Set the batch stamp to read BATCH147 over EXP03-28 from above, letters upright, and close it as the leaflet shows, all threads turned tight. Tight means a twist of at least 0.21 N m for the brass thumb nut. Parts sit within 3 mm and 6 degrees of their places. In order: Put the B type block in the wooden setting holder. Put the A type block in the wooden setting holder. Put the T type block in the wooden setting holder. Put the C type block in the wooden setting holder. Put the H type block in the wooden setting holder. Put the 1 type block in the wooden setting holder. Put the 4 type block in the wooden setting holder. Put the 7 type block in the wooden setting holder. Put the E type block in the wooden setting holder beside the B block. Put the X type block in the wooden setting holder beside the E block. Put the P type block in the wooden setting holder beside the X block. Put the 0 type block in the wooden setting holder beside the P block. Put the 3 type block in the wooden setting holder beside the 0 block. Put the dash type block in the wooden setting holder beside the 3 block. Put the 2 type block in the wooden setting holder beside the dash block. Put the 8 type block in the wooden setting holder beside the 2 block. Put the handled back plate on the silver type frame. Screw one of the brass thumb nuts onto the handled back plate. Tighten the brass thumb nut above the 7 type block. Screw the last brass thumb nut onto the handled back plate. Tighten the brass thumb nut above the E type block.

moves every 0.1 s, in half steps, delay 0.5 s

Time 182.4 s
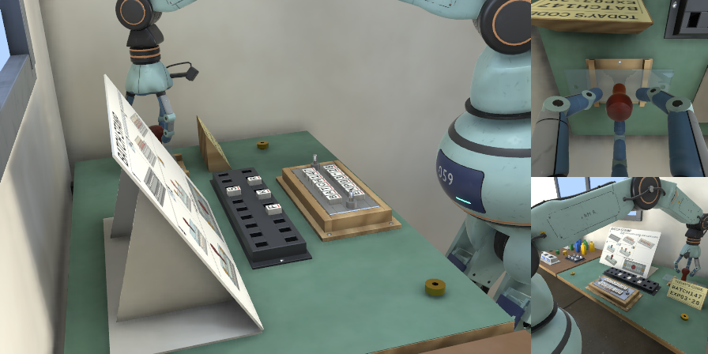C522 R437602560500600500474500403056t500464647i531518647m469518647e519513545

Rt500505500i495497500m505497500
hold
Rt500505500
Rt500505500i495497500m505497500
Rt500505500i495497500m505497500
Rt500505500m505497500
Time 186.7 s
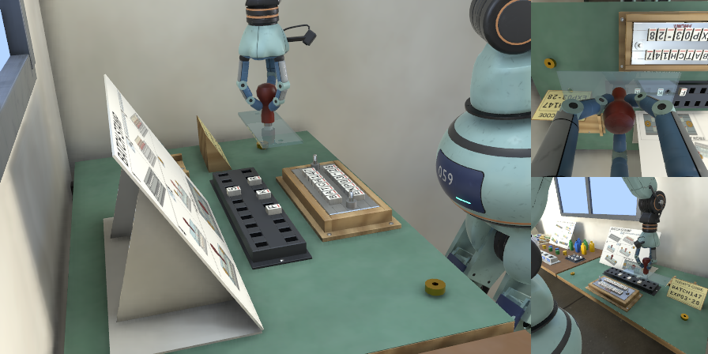C522 R498583539500600501474501403017t500482646i514508646m487508646e562463533

R542526454
R527530468
R514530482
R505522493
R501512499i468479474m531481473
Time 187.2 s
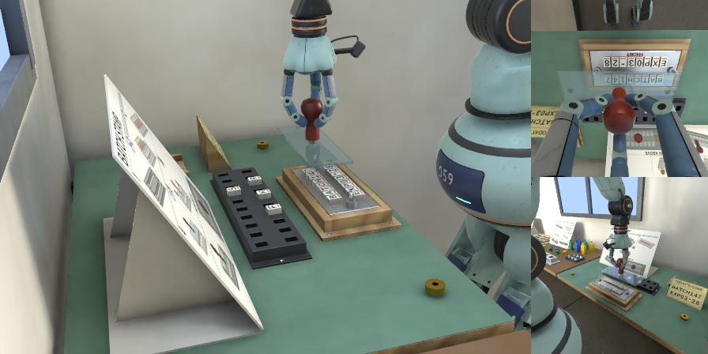C522 R518585518500600502474502403017t500482646i514508646m487508646e574458527

hold
hold
hold
R500500500
hold
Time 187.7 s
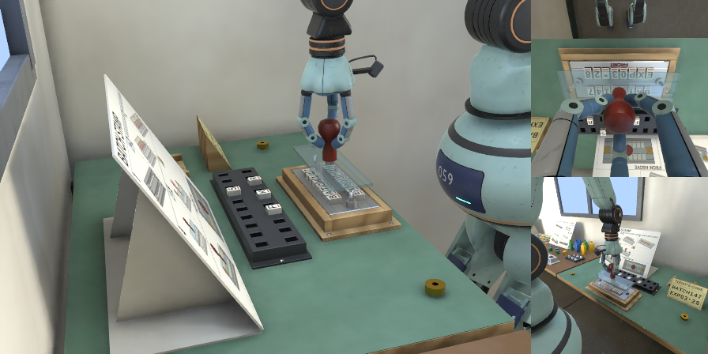C522 R523593512501600501474501403017t500482646i514508646m487508646e572459524

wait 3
R504502502
R507506502500498500500
R504504502
hold
hold
R500500500
hold
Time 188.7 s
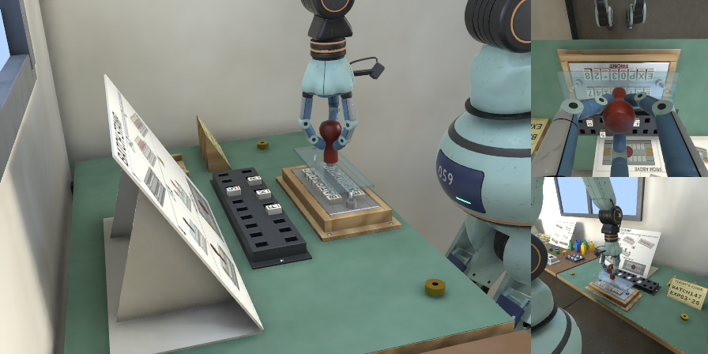C522 R524593512501600501475501403017t500482646i515508646m487508646e572459524

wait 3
R500500500
R500502500
R500504500
R500504500
R500504500
R500506500t501527484i469479474m531481474
R500506500
hold
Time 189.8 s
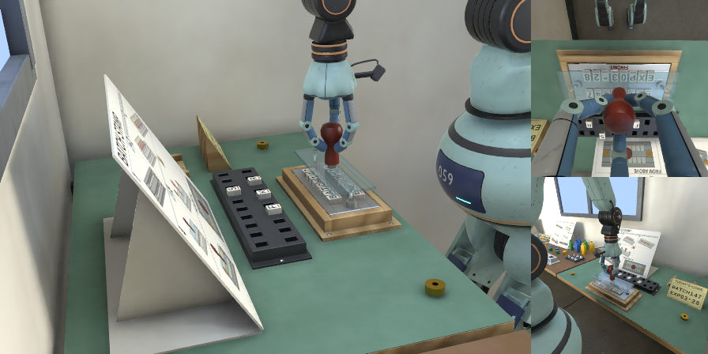C522 R524594512501600501475501403017t500482646i515508646m487508646e571459524

hold
hold
R500504500
R499508501
R499510501
